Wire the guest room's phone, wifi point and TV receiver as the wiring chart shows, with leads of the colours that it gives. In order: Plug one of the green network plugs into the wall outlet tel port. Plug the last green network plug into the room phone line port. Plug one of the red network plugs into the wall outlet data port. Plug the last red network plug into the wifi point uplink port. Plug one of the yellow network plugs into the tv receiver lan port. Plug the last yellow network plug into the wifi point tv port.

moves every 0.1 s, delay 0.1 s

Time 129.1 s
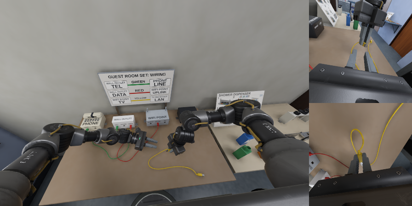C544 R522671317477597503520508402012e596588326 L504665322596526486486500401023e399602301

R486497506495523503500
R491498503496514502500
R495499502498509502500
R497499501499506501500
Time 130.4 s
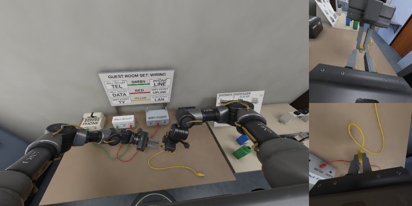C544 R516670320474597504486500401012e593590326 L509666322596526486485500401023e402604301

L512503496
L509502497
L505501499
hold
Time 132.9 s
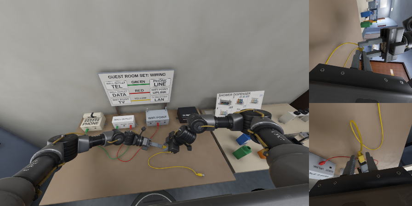C544 R516670320453588506486499401031e610595316 L512668321596526487522405478007e403613294

L501500500481495503500
R500500499501500501500 L501500500491498501500
L500499500497499500500
hold
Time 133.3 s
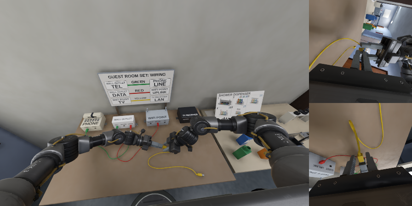C544 R516670320451587507486500401031e612595314 L513668321596526486525403496007e403614294

R500500500500500500469
hold
hold
hold
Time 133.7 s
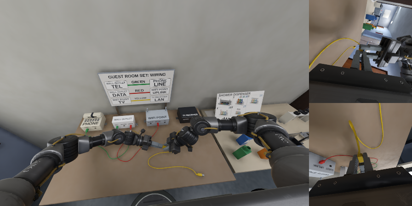C544 R516670320451587507486500401014e612595314 L513668321596526487525403496007e403614294

hold
hold
L500500499500500500519
hold
L500500500
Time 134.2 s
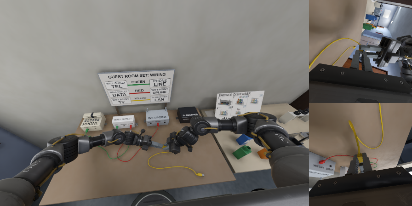C544 R516670320451587507486500401014e612595315 L513668320596526487525403496023e403614294

hold
L495499501
L487496502
R505500503499503499500 L480495503
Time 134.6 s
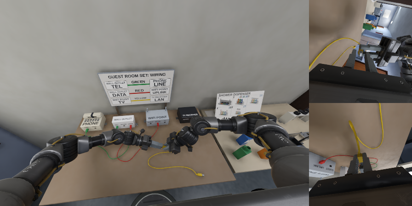C544 R516670320451587507486500401014e612595314 L510667321596526487525403496026e401613294

R513502508497507498500 L479495503
R526505517495514496500 L485496502
R539507524493520494500 L494498501
R549509531492526493500
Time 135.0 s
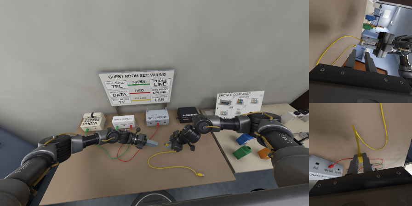C544 R526672326457590510468495405014e616593313 L504665322596526487525403496026e397611293

R556510535493530493500
R557511535494531493500e516488493
R557510535494531493500
R557510537496532493500
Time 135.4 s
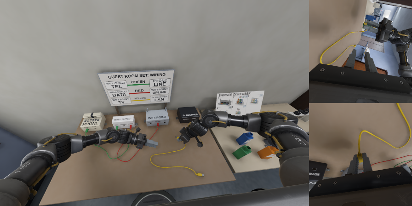C544 R549676341472595516431492428014e623588310 L504666322596526487525403496026e397611293

R558510537497533493500
R557510536499532494500
R558510536500532495500
R550510535501529496500e501498500
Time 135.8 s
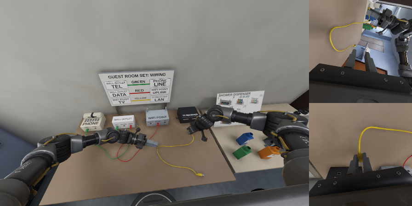C544 R573681356489597523405497468014e626587308 L504666322596526487525403496026e397611293

R535509534502521497500
R519508530502512498500
R508507524501506499500 L499500500
R501505516
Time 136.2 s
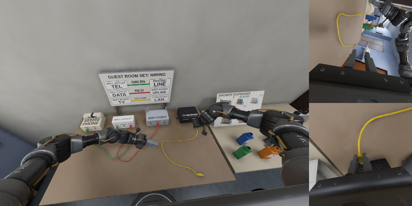C544 R583684369497597526401499489014e623588310 L504666322596526487525403496026e397611293

R499503510
R499501505
R499501503
hold
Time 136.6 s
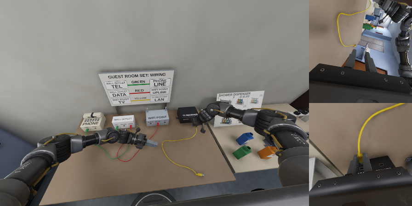C544 R583685372497597526401500489014e620589312 L504666322596526487525403496026e397611293

hold
R500500500
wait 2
R503499505
R505499509
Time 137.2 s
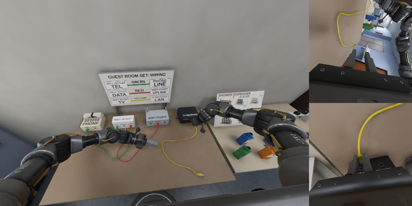C544 R583685373497597526401500489014e620589312 L504666322596526487525403496026e397611293

R505499512
R502500511
R500500509
R500500507
